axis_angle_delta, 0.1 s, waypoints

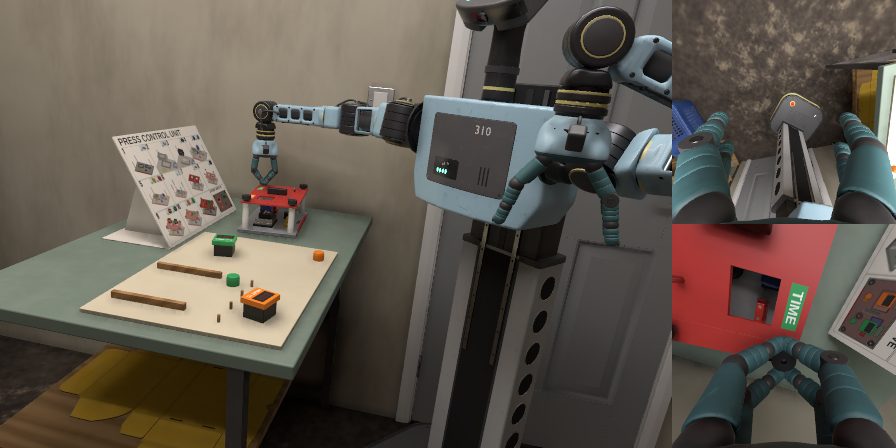R 145 -770 910, -1 0 -100, 90 -44 -1, 0, tips 19 -4 131, 19 3 130, -19 5 131, -19 -5 130. L 301 299 1092, 0 0 -100, 48 -88 0, 112, tips 19 66 131, 19 -66 131, -19 -66 131, -19 66 131. Base. Camera 894 606 1237, -59 -76 -28, -80 59 9

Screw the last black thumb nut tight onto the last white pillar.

right position: 0.0 0.0 0.1; rotation: -0.01 -0.02 -1.00 19.1; thumb: -0.1 1.2 -0.6; index: 0.0 -1.7 -0.9; middle: 0.0 -2.0 -1.1; ring: 0.0 1.8 -1.0
left position: 0.0 0.0 0.0; rotation: -1.00 -0.02 -0.04 0.1
base: -0.1 -0.1 0.0
